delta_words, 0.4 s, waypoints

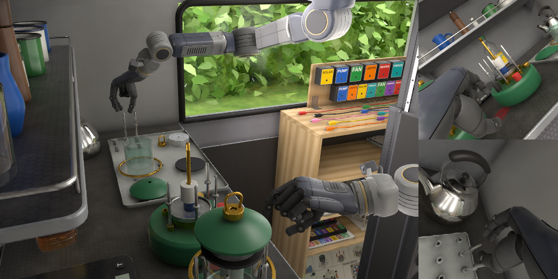R -273 375 1125, -8 100 3, -94 -8 34, 25, tips 14 27 125, 23 67 126, 6 66 126, -10 40 66, -22 39 59. L 131 415 577, -64 77 6, 76 64 -7, 29, tips 15 -16 124, 15 -77 125, 6 -44 74, -10 -40 66, -21 -39 59. Base. Camera 503, 0 40 92, 100 0 0

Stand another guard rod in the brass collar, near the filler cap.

R down 30 ccw 1 open 1t500500500i500500500m500500500r500500500l500500500 L right 0 tipaway 0 close 1t500500500i500500500m500500499r500500499l500500500 B500500500
